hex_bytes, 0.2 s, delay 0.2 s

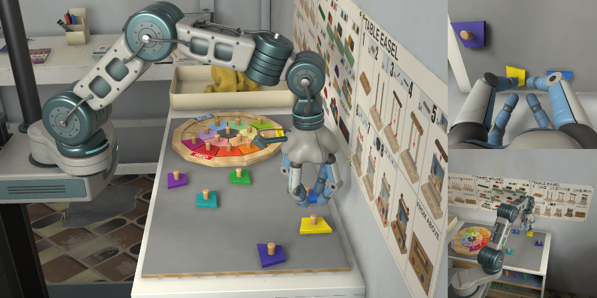R 160 575 898, 8 100 1, 67 -6 74, 28, tips 0 -23 157, 24 0 157, 0 24 157, -24 0 157. Base. Camera 655, -2 46 89, 100 3 0

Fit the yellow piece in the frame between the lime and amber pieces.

7F67F482C7F1807816D2E800800800800800800800800800800800800800800800
